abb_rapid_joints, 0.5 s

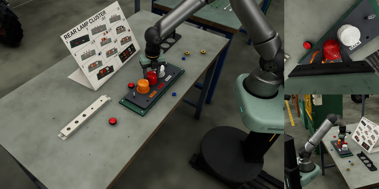R joints 32 41 45 98 -34 56 96, 576 -6 64, 0 0 -100, -94 -33 0, 53. Torso joints 461. Base. Camera 566 834 810, 5 -69 -73, -100 -7 1
MoveAbsJ [32.4,40.6,44.8,97.7,-33.6,55.8,95.6], vmax, fine, tool0;
g_MoveTo 52.7;
Set_torso [461.2];
Set_base [0.0,0.0,0.0];

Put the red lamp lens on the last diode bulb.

MoveAbsJ [32.3,40.8,44.6,97.8,-33.7,55.6,95.7], vmax, fine, tool0;
g_MoveTo 42.9;
Set_base [-0.2,0.1,0.0];
